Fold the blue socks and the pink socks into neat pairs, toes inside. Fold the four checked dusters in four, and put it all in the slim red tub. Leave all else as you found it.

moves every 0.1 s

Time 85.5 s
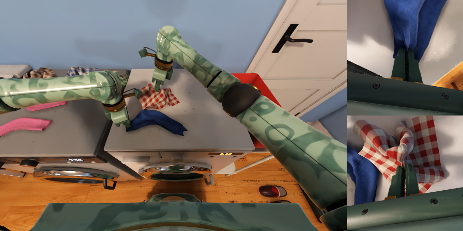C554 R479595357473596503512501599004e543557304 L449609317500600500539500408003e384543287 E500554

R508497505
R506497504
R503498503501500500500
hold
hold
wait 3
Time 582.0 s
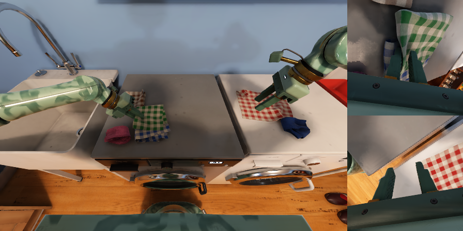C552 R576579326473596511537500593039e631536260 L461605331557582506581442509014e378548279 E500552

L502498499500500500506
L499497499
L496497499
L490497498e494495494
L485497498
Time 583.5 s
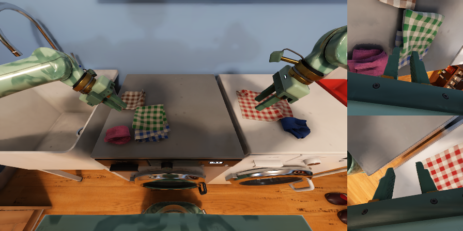C552 R576578326473596511537500593039e631536260 L447585330549587505587451509020e373537273 E500552

L505472504499501514500
L504476503499501512500
L502482502499501509500
L502488501499501507500
L501494500
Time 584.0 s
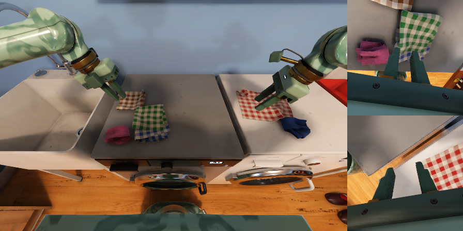C552 R576579326473596511537500593039e631536260 L448575332531595503595469509020e380527281 E500552

hold
hold
hold
hold
B500498500
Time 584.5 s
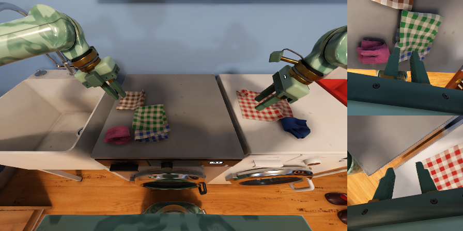C552 R576579326473596511537500593039e631536260 L449574332529596503595471508020e380527281 E500552

B500494500
B501487500
B501479500
B501471500
B502465500
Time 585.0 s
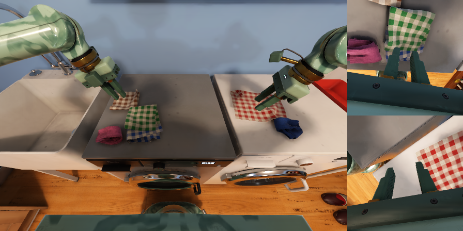C552 R576578326473596511537500593039e629536260 L449574332530595503595470508020e378527281 E500552

B502460500
B502454501
B503449501
B503444500
B503440500
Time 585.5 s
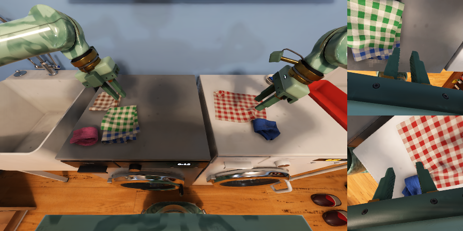C552 R576579326473596511537500593039e628536260 L449574332530596503595470508020e377527281 E500552

B503437501
B503436501
B503436500
B504436500
B504436500
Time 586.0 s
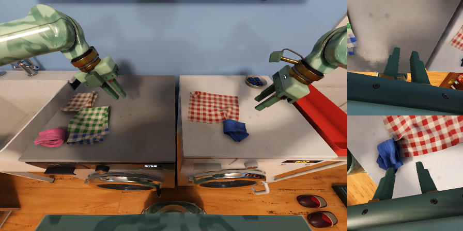C551 R576579326473596511537500593039e628536260 L449574332529596503595471508020e376527281 E500552

B503438501
B503440501
B503443500
B502447500
B502452500
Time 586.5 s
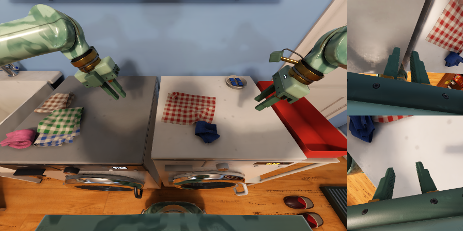C552 R576579326472596511537500593039e628536260 L449574332529596503595471508020e377527281 E500552

B502457500
B502463500
B502470501
B502476500
B501483500
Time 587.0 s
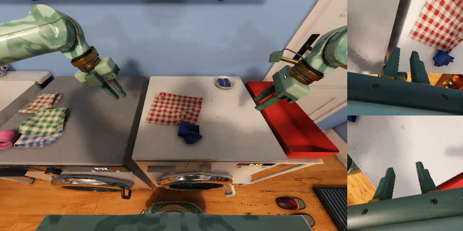C552 R576579326473596511537500593039e630536260 L449574332529596503595471508020e379527281 E500552

B500491500
hold
hold
hold
hold
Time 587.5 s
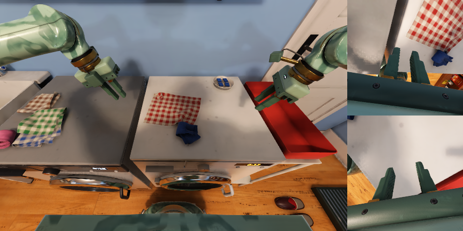C552 R576579326473596511537500593039e631536260 L449574332529596503595470508020e380527281 E500552

hold
hold
hold
R493502504500499499500 L504502504501501501500
R486506510 L509505508501502503503
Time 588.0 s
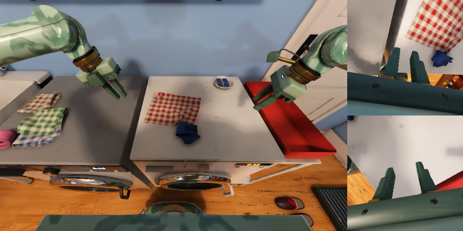C551 R574579327473596511536500593039e631536261 L450574333528596503596471507020e380527282 E500552

R479509516499498498500 L513509513502503504500
R474511519499497497500 L516511517503504505504
R471512520499497496500 L517511518503504506500
R471512520499497496500 L517511518503504506500
R471511521499497497500 L518511518503504505500
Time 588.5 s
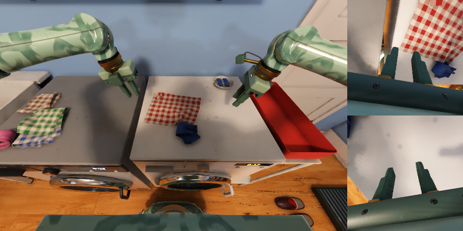C552 R560586337479597507531500595039e621537277 L458580342519598505598481499025e391527292 E500552

R472511521500497497497 L517511518503504505504
R472511521500497497497 L517511517504504505500
R471512520500498497500 L517511517504504506500
R471512520499498497500 L517511518503504506500
R471512521499497497500 L518511518503504506504
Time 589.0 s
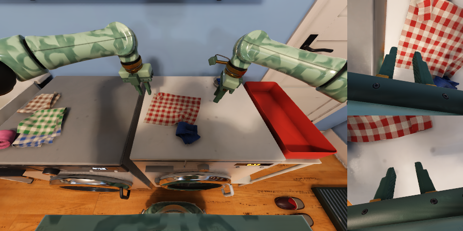C552 R545592349484599504527501596036e605540293 L467586352509599509599492491033e405529300 E500552

R471511521500497497500 L518511518504504505500
R472511520500497497500 L517511517504504505500
R475510518500497497500 L515509515503503504500
R479508515500498497500 L512507513503503504500
R485506511500499498500 L509506509502502503500
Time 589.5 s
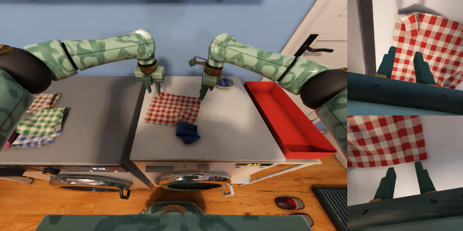C552 R532598358490599502522501598036e587542302 L475591361501599514599501485033e419532305 E500552

R490503507 L506504506501502502500
R495501503501499500500 L503501503501501501500
R498500501
L500499499
hold
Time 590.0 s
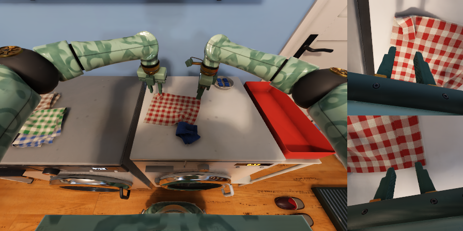C552 R530599360490599502521500598036e583543304 L476592362500599515599502484033e422533306 E500552

R500501500 L501501500500499500497
R500508503499501498500 L504509506496494500500
R499516507497502497500 L507519512492489499497
R499521510497503497500 L509525515490487499500
R499520509498503497500 L508523514491488499500
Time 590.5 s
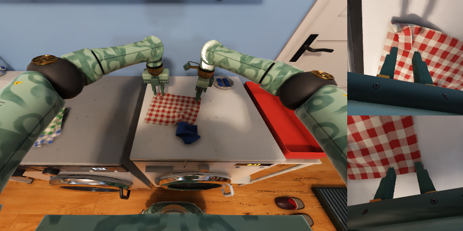C552 R530606363494600499524503597036e577545305 L479600367500600503600500499028e433538308 E500552

R500512504499502498500 L505514507494492500500
L502504501498497500500
hold
hold
L500500500
R500500500
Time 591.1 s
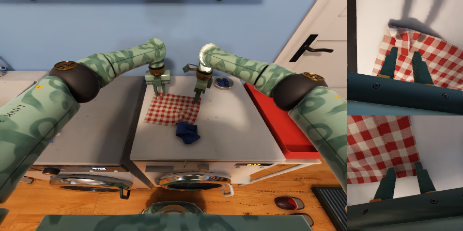C552 R530608364495600498525503597036e574547306 L480603368500600500600500504028e442541308 E500552

R500502499 L501505499
R502505499 L502514499
R503507499 L502518499
R502506499 L501512500
R500505499 L500506500
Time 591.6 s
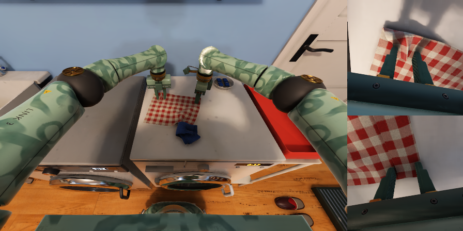C552 R531610364495600498525503597036e575548305 L481609368500600499600500504028e443544307 E500552

R500504499 L500504499
R500503500 L500503499
L500503499
hold
hold
R500501501500500500493 L500503499500500500494
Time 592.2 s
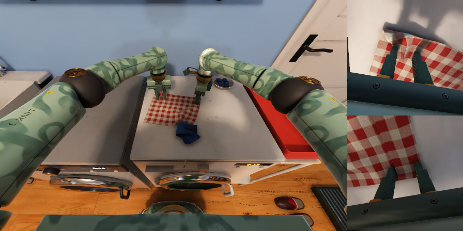C551 R531611364495600499525503597036e574549306 L481610369500600500600500504028e444545308 E500552

R500501503500500500490 L500503499500500500490
R501501504500500500490
R501501504499500500490 L500503499499500499494
R501501503
R501501503500500500500
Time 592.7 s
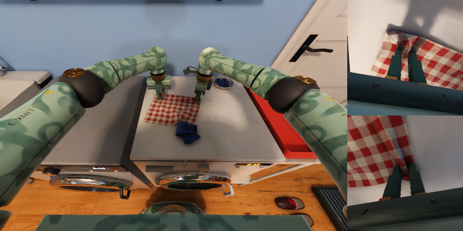C551 R531611366495600498525503597016e572549306 L481609369500600500600500503013e443545308 E500552

hold
hold
R500501501
hold
hold
